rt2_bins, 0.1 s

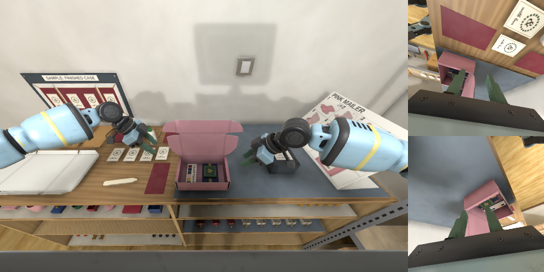R 452 -164 154, 21 48 -85, -90 43 2, 39. L 521 219 159, 6 -50 -86, 99 14 -1, 48. Base. Head 0 41. Camera 106 -1 583, 75 0 -66, 0 -100 0

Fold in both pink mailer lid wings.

0 139 123 128 135 125 144 171 136 123 126 121 127 122 144 128 128 128 128 128
